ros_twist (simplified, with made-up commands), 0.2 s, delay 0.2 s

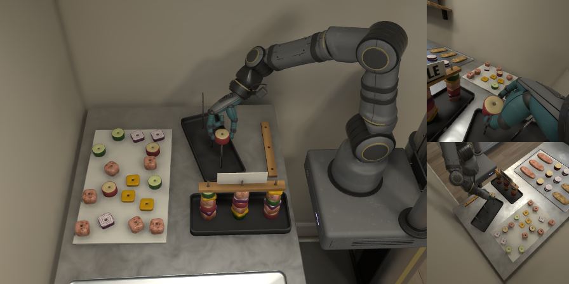R 427 -58 143, -2 51 -86, 100 4 0, 22, tips 12 15 105, 12 62 105, 5 38 52. Base. Camera 486 774 1055, -3 -66 -75, -100 3 1

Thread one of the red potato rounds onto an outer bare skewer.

twist: {linear: {x: 0.003, y: -0.001, z: -0.176}, angular: {x: 0.00, y: 0.00, z: 0.00}}
gripper: {position: 0.007}
thumb: {thumb_x: 0.000, thumb_y: 0.000, thumb_z: 0.000}
index: {index_x: 0.000, index_y: 0.000, index_z: 0.000}
middle: {middle_x: 0.000, middle_y: 0.000, middle_z: 0.000}
cmd_vel: {linear: {x: 0.000, y: 0.000}, angular: {z: 0.00}}
